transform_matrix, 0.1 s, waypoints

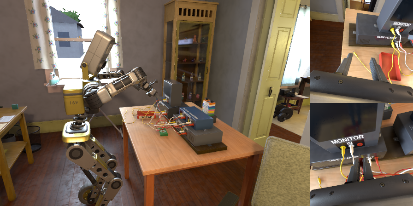R 562 101 969, 71 0 -70, 1 -100 0, 10. L 454 366 999, 74 -20 -64, -26 -96 0, 47. Base. Camera 27 -1261 1409, 33 89 -31, 94 -34 2
right matrix: 0.705 0.008 0.709 0.562 0.007 -1.000 0.004 0.101 0.709 0.002 -0.705 0.969; gripper: 0.010
left matrix: 0.621 -0.263 0.738 0.454 -0.168 -0.965 -0.202 0.366 0.765 0.001 -0.644 0.999; gripper: 0.047
base: 0.000 0.000 0.000

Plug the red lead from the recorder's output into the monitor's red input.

right matrix: 0.704 -0.049 0.709 0.598 -0.030 -0.999 -0.039 0.102 0.710 0.006 -0.704 0.947; gripper: 0.008
left matrix: 0.622 -0.261 0.738 0.454 -0.167 -0.965 -0.201 0.367 0.765 0.002 -0.644 0.999; gripper: 0.048
